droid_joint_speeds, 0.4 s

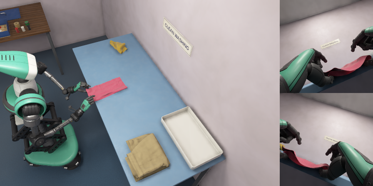R joints -8 13 -19 106 9 26 5, 495 -70 827, 87 41 -28, 31 0 95, 32, tips 16 14 124, 15 79 126, 6 44 74, -10 40 66, -22 39 59. L joints 31 45 -73 106 -97 -58 138, 494 57 827, 87 -40 -28, -30 0 -95, 32, tips 15 -14 124, 15 -79 125, 6 -44 74, -10 -40 66, -22 -39 59. Torso joints 206. Base. Camera 352 -1274 2320, 28 57 -77, 91 -42 2

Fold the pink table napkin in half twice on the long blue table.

[-0.01, 0.00, 0.01, 0.05, 0.01, -0.10, 0.00, 0.67, 0.000, 0.000, 0.000, 0.000, 0.000, 0.000, 0.000, 0.000, 0.000, 0.000, 0.000, 0.000, 0.000, 0.000, 0.000, -0.02, 0.01, 0.02, 0.07, 0.08, 0.04, -0.07, 0.67, 0.000, 0.000, 0.000, 0.000, 0.000, 0.000, 0.000, 0.000, 0.000, 0.000, 0.000, 0.000, 0.000, 0.000, 0.000, 0.000, 0.000, 0.000, 0.000]
